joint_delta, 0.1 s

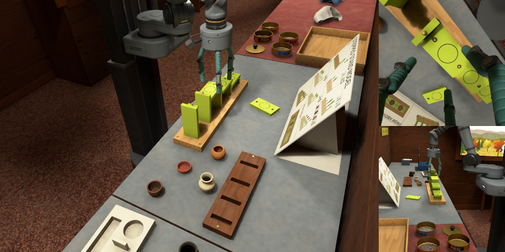R joints 9 27 15 114 -16 59 -143, 467 -215 157, 1 -1 -100, -100 -2 -1, 94. Torso joints 725. Base. Camera 826 -985 684, -41 64 -65, 87 49 -7

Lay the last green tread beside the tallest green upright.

R467464537443492530539503 B500500500
